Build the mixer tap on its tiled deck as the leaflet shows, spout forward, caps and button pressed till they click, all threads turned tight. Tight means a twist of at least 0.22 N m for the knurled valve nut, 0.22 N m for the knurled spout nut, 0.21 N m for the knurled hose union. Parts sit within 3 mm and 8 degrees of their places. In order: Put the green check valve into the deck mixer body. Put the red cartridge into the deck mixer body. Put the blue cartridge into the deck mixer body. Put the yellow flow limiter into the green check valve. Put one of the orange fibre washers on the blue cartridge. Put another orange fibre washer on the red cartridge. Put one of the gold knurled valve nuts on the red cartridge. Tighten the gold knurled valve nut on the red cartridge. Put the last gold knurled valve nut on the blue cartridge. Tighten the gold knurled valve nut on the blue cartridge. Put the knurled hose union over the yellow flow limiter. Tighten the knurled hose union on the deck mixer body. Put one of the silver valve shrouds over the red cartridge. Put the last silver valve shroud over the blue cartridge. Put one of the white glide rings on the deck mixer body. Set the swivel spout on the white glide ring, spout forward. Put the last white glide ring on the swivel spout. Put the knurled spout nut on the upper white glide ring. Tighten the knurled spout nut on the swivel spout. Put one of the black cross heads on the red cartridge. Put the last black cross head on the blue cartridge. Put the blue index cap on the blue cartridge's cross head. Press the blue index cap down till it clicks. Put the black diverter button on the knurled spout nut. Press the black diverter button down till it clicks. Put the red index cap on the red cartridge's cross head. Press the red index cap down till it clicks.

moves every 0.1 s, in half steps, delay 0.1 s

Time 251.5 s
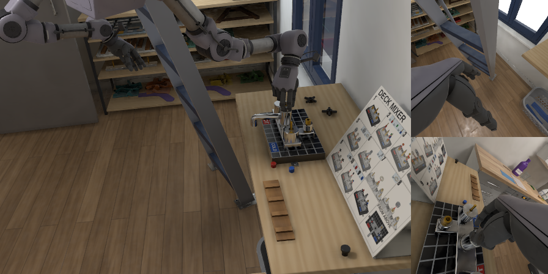C535 R560687555501600499458499409019t521532623i522563624m505569625r488541558l473539553e499621545 L417669624539584463481467407096t515512623i526395624m505394625r484394622l460398603e336599565

R487502516503478501500t489480500i501508500m500507500r500499503l500499502
R489502509501466502500t490482499i501512501m500509500r500499505l500499504
R497498499500446500500t501491500i501511501r500499506l500499505
R505490502500430500500t504501501m500503501r500499505
R514484507500440500500t506505501i500503500m500499500r500500503l500500502
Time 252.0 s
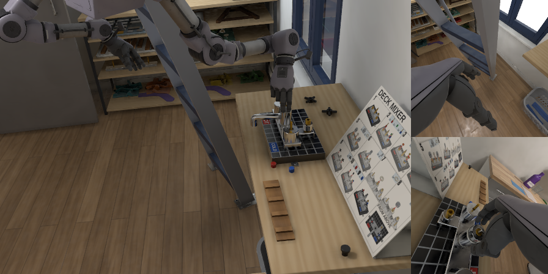C535 R558687556500600500483500401052t508510623i523575625m505579625r489540562l473538557e492625544 L417669625539584463481467407096t515512623i526395624m505394625r484394622l460398603e336599565

R534480510499456498500t505506501m500498500r500500502l500500501
R561480523499450498500l500500501
R577486536500432500500
R576494549500420500500
R566498557499416498500
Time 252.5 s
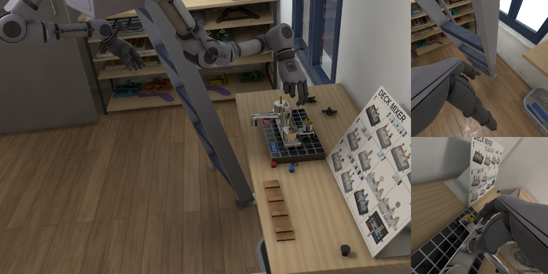C535 R569683561499600500536500407046t515516625i523578625m505578625r489540566l473538559e490625544 L417669625539584463481468407096t515512623i526395624m505394625r484394622l460398603e336599565

R549504567502414499500
R535508570502414499500
R522512571502414499500
R510516573502414499500
R497520572502414499500
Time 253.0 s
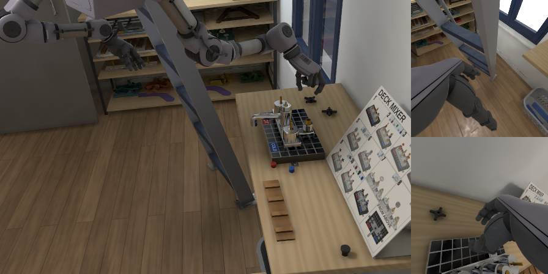C535 R581684578499600499591500458046t515516625i523578625m505578625r489540566l473538559e491625545 L417669625539584463481468407096t515512623i526395624m505394625r484394622l460398603e336599565

R487522570502414499500
R475524566502414499500
R467524563504414500500
R458526556503416501500
R449530551503414501500
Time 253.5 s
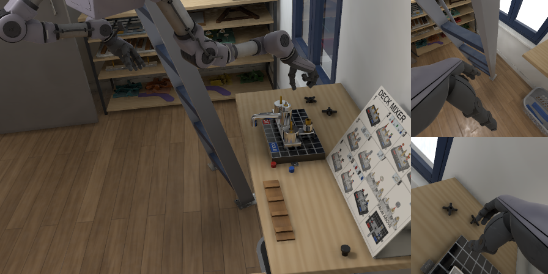C535 R577690596500600499594500533046t515516625i523578625m505577625r489540566l473538559e487626545 L417669625539584463481468407096t515512623i526395624m505394625r484394622l460398603e336599565

R438532544503414501500
R431534537503414501500
R422534525503416501500
R417532514501424502500
R424528505501438502500
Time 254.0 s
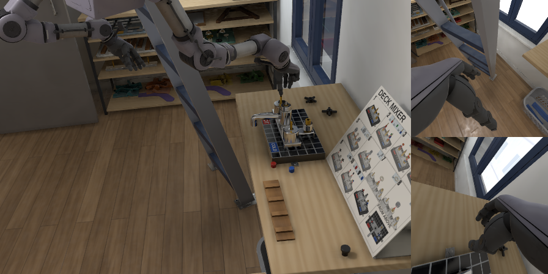C535 R559699606501600499538500593046t515516625i523578625m505577625r489540566l473538559e485628543 L417669625539584463481468407096t515512623i526395624m505394625r484394622l460398603e336599565

R442520500502458504500
R467510498502476504500
R487504499
hold
hold
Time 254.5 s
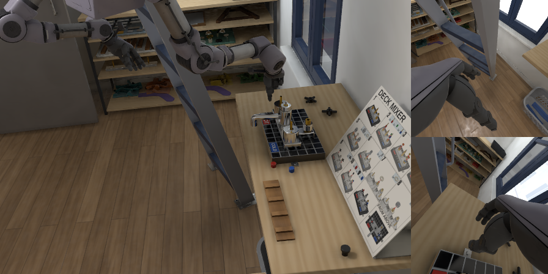C535 R549702606501600500512500599046t515516625i523578625m505577625r489540566l473538559e484629541 L417669625539584463481468407096t515512623i526395624m505394625r484394622l460398603e336599565

B503498501
B511492504
R502500499 B522483509
B534474513
B543467517
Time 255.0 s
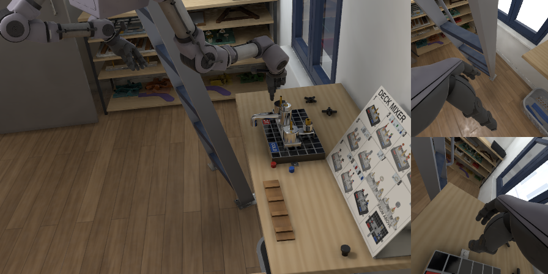C535 R555703608500600500510500599046t515516625i523578625m505577625r489540566l473538559e494629543 L422669625540584463483468407096t515512623i526395624m505394625r484394622l460398603e346598563

B547464518
B549463519
B547465518
B543468517
B534474513
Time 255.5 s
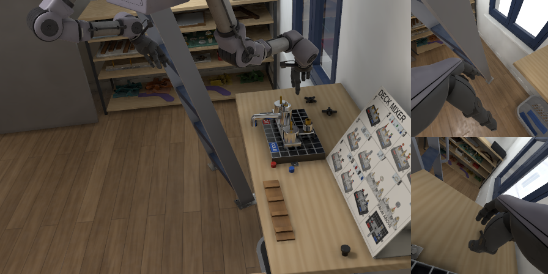C535 R580702616500600500504500600046t515516625i523578625m505577625r489540566l473538559e520629547 L447669625542584466489468406096t515512623i526395624m505394625r484394622l460398603e370598559

B524482509
B512491504
hold
hold
hold
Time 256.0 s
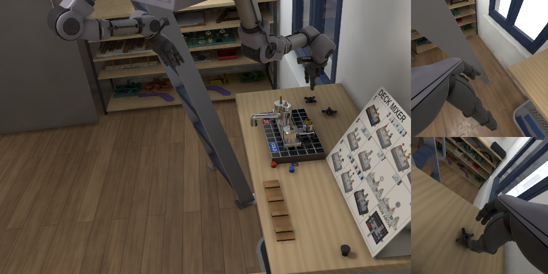C535 R591702620500600500502500600046t515516625i523578625m505577625r489540566l473538559e534629549 L458669625543584467491467406096t515512623i526395624m505394625r484394622l460398603e384599557

hold
hold
R501524502t500499500m500501500
R503546503t500497500i500503500m500503500
R505554503
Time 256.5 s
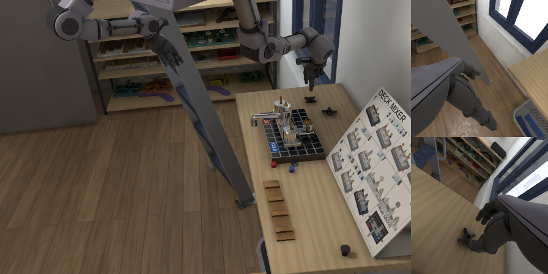C535 R591706621500600500501500600047t515516625i523578625m505578625r489540566l473538559e536627551 L458669625543584467491468406096t515512623i526395624m505394625r484394622l460398603e384599558

R505546503
R502530501
hold
hold
hold
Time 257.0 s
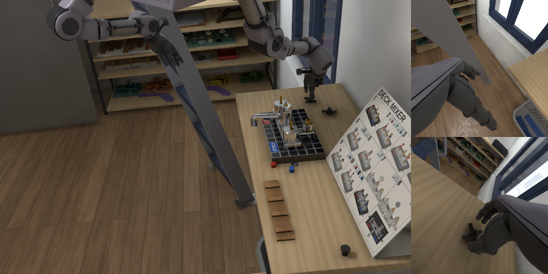C535 R592714621500600500502500600052t515514625i524580625m505580625r489540566l473538559e540625553 L458669625543584467491468406096t515512623i526395624m505394625r484394622l460398603e384599557

hold
R503516503t500502500i500498500m500498500
R504532505t500506500i500495500m500495500
R505528503t500509500i499492500m500492500
R502518499t500511500i499490500m500490500
Rt500512500i499489500m500489500
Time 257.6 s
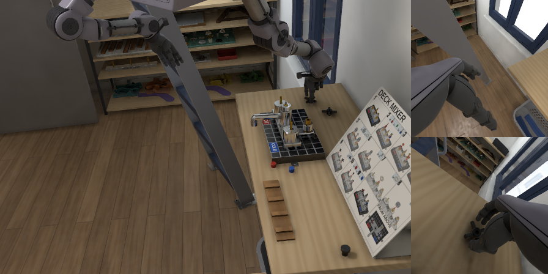C535 R593718622500600500502500600043t515518625i523576625m505576625r489540566l473538559e545622557 L458669626543584467491468406096t515512623i526395624m505394625r484394622l460398603e384599557

Rt500504500i499495500m500495500
R501500502t501506498i500497499m500497499r500500499
Rt501513496i500495498m500495498r500500497l500500498
Rt502521493i499491497m500492496
R498496501m500491497r500500497l500500497
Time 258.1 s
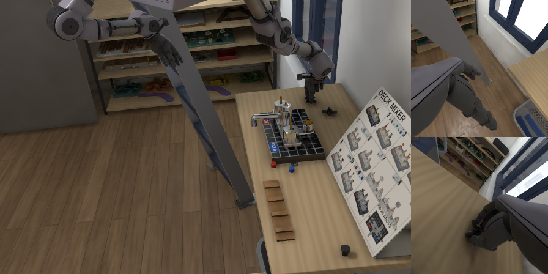C535 R593719622500600500502500600026t515527624i522568625m505568625r489540565l473538559e547620558 L458669625543584467491468406096t515512623i526395624m505394625r484394622l460398603e384599557

R494480495500498500500i499489497m500490496r500500497
R486460487500492500500m500490497l500500498
R470446467500482500500r500500497l500500498
R455440451500472500500i499490498r500501497l500500498
R447444440500466500500
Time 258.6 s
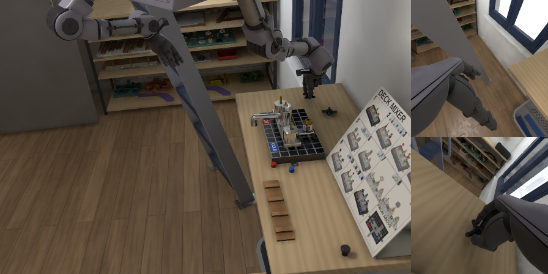C535 R588710617500600500493500600024t515529624i522567625m505567625r489540560l473538555e533630547 L458669626543584467491468406096t515512623i526395624m505394625r484394622l460398603e384599558

R448448442500464500500r500501498l500501498
R449452446499462502500
R449454446499462502500r500501498l500501498
R449458446499462502500
R449460444499462502500
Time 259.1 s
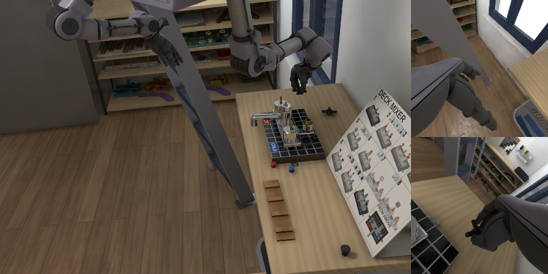C535 R576698604501600500464500593024t515529624i522567625m505567625r488542557l473539553e524634536 L458669625543584467491467406096t515512623i526395624m505394625r484394622l460398603e384599558

R449460444501462502500r500501499l500501499
R446460443501462502500
R442464437498464501500
R443470439498468501500
R452482449499474502500
